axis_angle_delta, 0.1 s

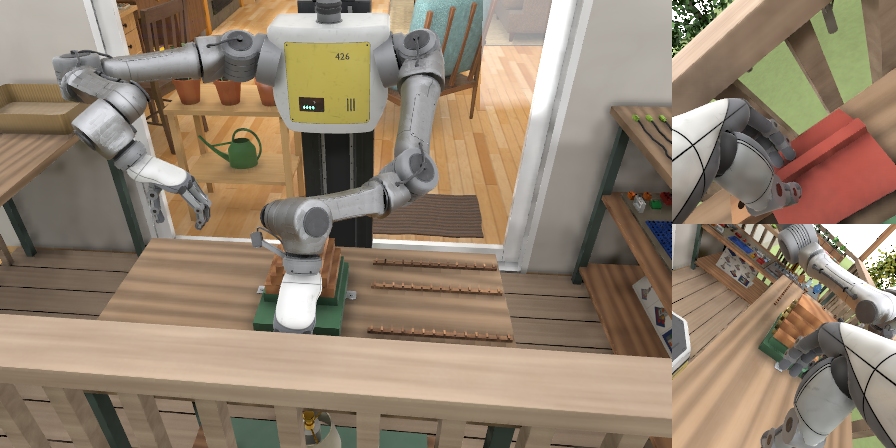R 570 -265 983, 0 0 -100, 2 100 0, 74, tips 11 6 134, 25 96 135, 7 96 136, -12 97 131. L 812 3 876, -10 0 -99, -99 3 10, 26, tips 15 -29 134, 26 -71 136, 7 -72 136, -11 -43 71. Base. Camera 1417 153 1574, -81 -9 -57, -9 100 -3

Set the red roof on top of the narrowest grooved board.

right position: 0.0 0.0 0.0; thumb: 0.0 -0.1 0.0; index: 0.0 0.0 0.0; middle: 0.0 0.1 0.0
left position: 0.0 0.0 -0.3; rotation: 0.14 0.09 0.99 0.5; gripper: 1.6; thumb: 0.1 -0.5 0.0; index: 0.0 0.6 0.0; middle: 0.0 0.6 0.0; ring: 0.0 0.0 0.0
base: 0.0 0.0 0.0
